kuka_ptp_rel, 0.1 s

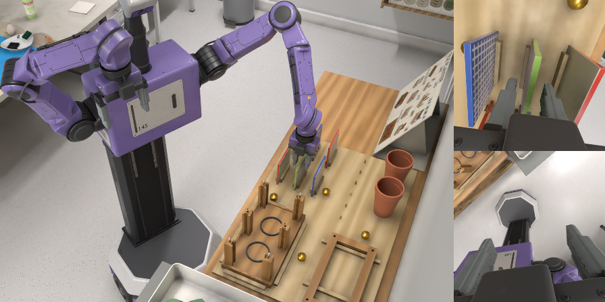R joints 170 28 50 75 41 -159 107, 374 -200 601, 0 0 -100, 0 -100 0, 94. L joints 152 52 2 116 -51 -59 -19, 427 374 107, 0 0 -100, -88 -47 1, 34. Torso joints 761. Base. Camera 1305 -550 1454, -57 40 -72, 58 81 -1

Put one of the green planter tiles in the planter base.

R: PTP_REL {A1 0.11, A2 -0.09, A3 -0.12, A4 -0.08, A5 0.21, A6 -0.12, A7 0.03}
L: PTP_REL {A1 -1.01, A2 -0.10, A3 0.26, A4 -0.26, A5 -0.53, A6 0.74, A7 0.00}
